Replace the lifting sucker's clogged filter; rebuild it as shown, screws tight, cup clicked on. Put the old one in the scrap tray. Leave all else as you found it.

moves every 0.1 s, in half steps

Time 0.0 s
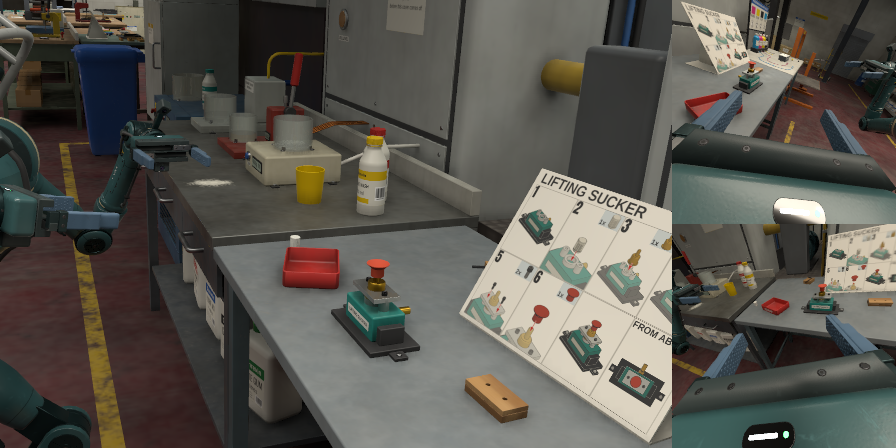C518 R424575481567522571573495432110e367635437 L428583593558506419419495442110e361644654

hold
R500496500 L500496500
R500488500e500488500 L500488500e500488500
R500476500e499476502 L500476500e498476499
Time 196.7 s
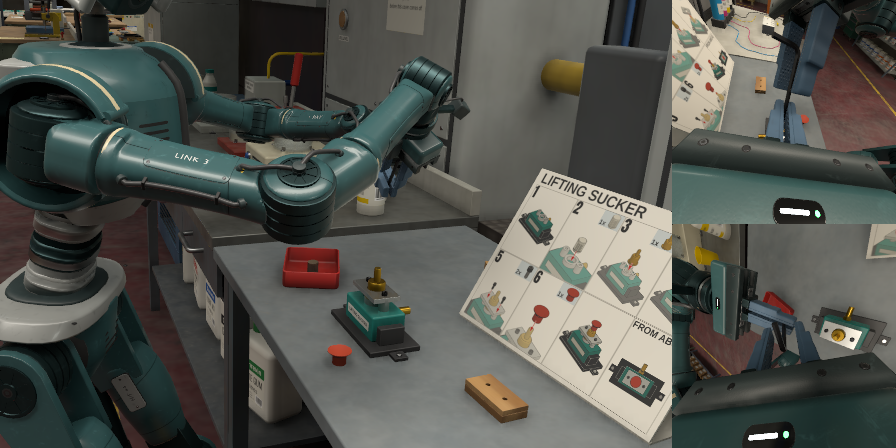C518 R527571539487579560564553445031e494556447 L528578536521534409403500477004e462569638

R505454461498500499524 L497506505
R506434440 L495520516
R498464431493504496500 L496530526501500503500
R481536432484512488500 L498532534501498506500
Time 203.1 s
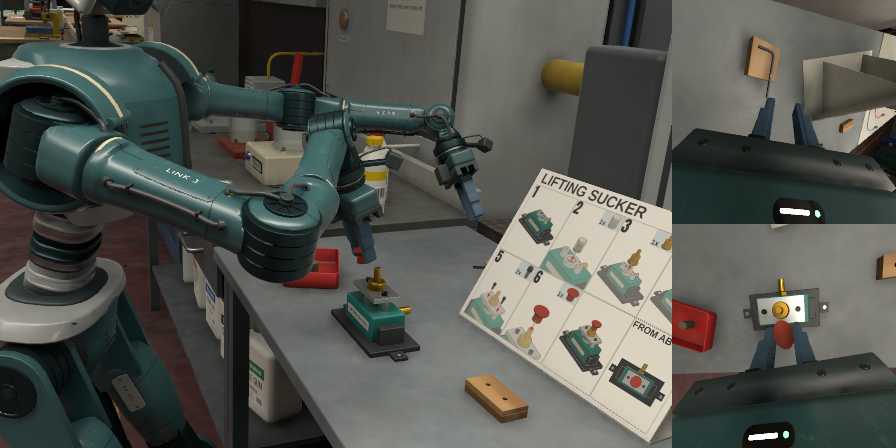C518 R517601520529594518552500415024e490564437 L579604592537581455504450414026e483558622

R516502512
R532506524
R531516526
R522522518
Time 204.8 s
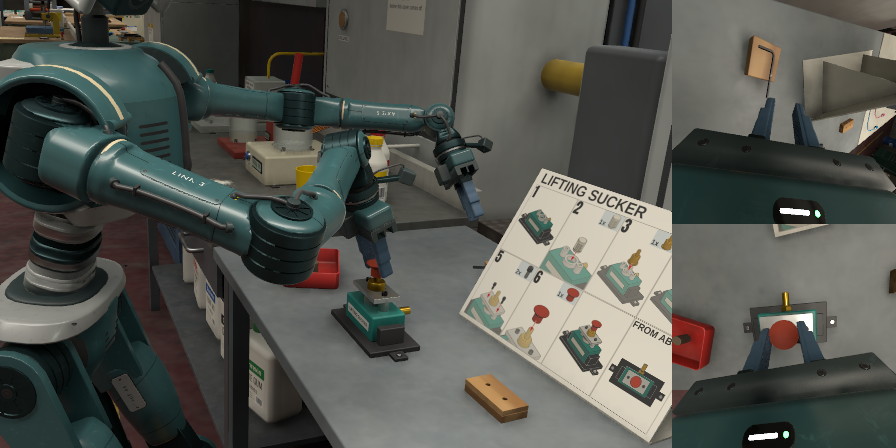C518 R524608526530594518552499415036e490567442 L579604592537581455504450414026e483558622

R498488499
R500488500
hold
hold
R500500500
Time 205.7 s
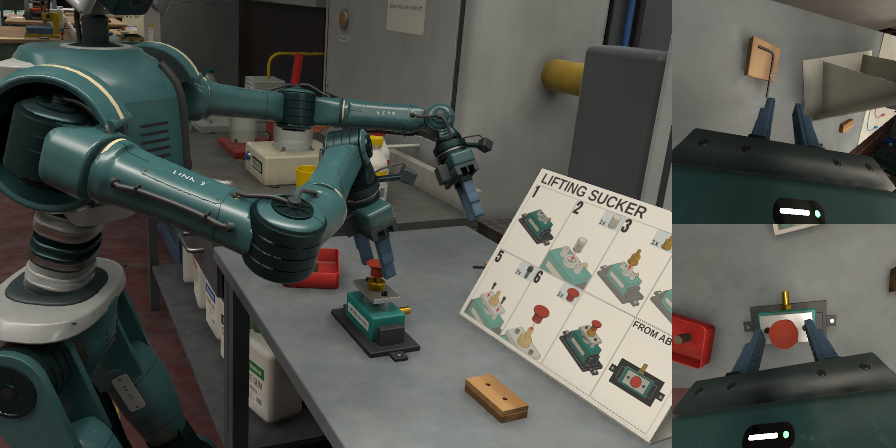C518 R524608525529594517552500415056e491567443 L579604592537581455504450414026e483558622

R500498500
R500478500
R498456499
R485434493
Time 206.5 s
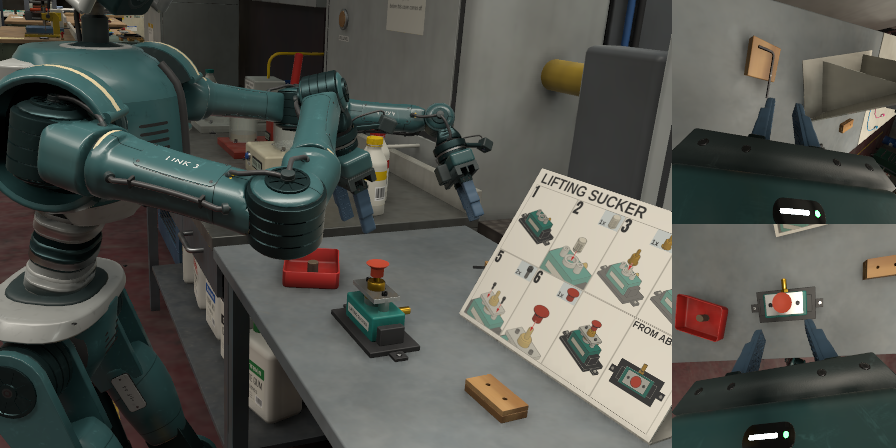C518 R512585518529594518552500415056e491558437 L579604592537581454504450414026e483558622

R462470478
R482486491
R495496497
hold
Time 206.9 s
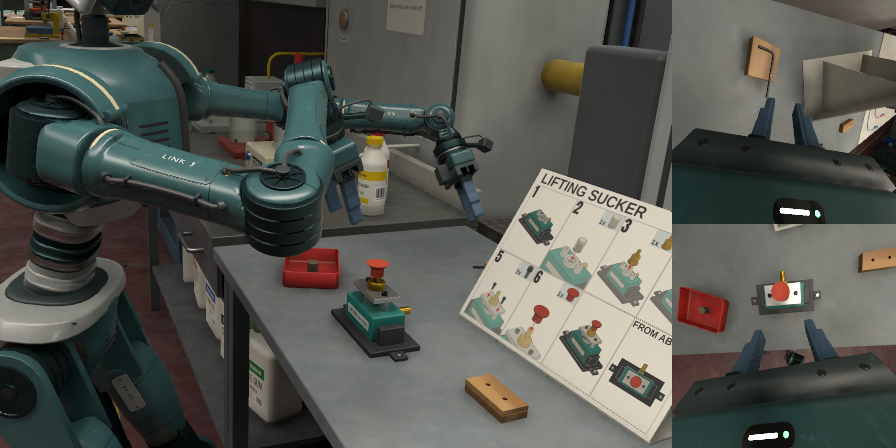C518 R509583516529594517552500415056e491556435 L579604592537581454504450414026e483558622

hold
hold
hold
hold
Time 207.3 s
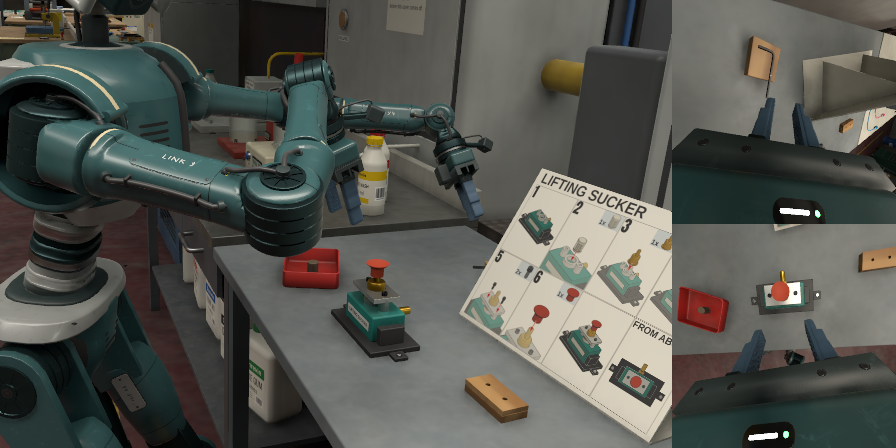C518 R509583516529594517552500415056e491556435 L579604592537581455504450414026e483558622

hold
hold
hold
hold
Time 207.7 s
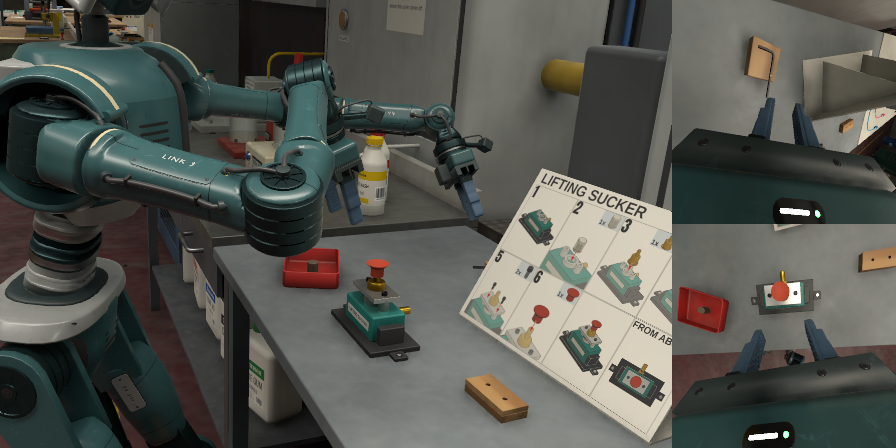C518 R509583516529594517552500415056e491556435 L579604592537581455504450414026e483558622

done
